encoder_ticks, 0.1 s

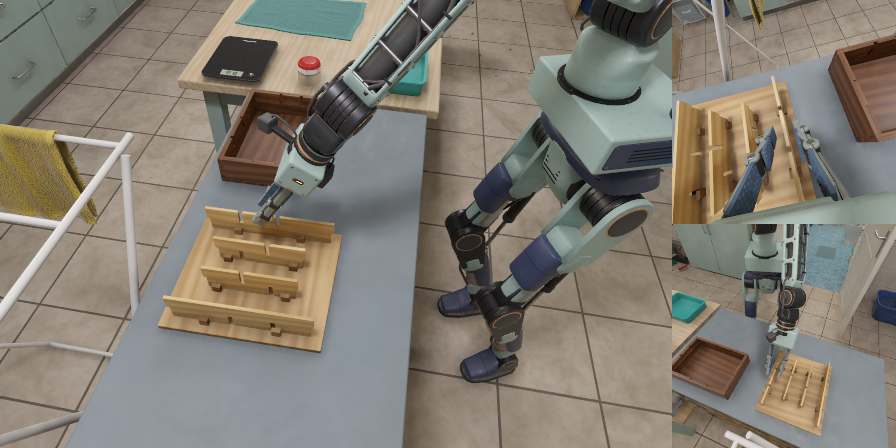R joints -25 51 -15 93 -30 14 65, 677 87 87, 47 -18 -86, -32 -95 2, 30. Torso joints 411. Base. Camera 663 674 720, -13 -64 -76, -98 17 2
1760,2631,1882,3111,1703,2209,2783,30,411,0,0,2048

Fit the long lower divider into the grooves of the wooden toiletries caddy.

1748,2663,1865,3107,1705,2181,2796,30,411,0,0,2048
